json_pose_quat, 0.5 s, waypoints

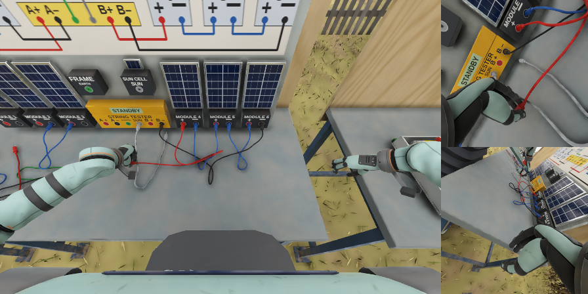R 348 -409 90, 13 -6 -99, 42 91 0, 27, tips 12 19 104, 18 59 105, 3 59 105. L 412 328 52, 5 18 -98, -99 10 -4, 8, tips 12 -26 105, 19 -47 105, 4 -48 105. Base. Head 0 54. Camera 71 -1 632, 57 0 -82, 0 -100 0
{"right": {"position": [0.348, -0.409, 0.090], "rotation": [0.069, 0.213, 0.975, -0.015], "gripper": 0.027, "thumb": [0.012, 0.019, 0.104], "index": [0.018, 0.059, 0.105], "middle": [0.003, 0.059, 0.105]}, "left": {"position": [0.412, 0.328, 0.052], "rotation": [0.082, -0.668, 0.738, 0.050], "gripper": 0.008, "thumb": [0.012, -0.026, 0.105], "index": [0.019, -0.047, 0.105], "middle": [0.004, -0.048, 0.105]}, "base": [0.000, 0.000, 0.000], "head": [-0.001, 0.944]}

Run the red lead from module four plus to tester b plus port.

{"right": {"rotation": [0.068, 0.213, 0.975, -0.015]}, "left": {"position": [0.439, 0.312, 0.090], "rotation": [0.088, -0.435, 0.896, 0.028], "gripper": 0.000, "thumb": [0.015, -0.046, 0.097], "index": [0.017, -0.036, 0.100], "middle": [0.004, -0.040, 0.102]}}
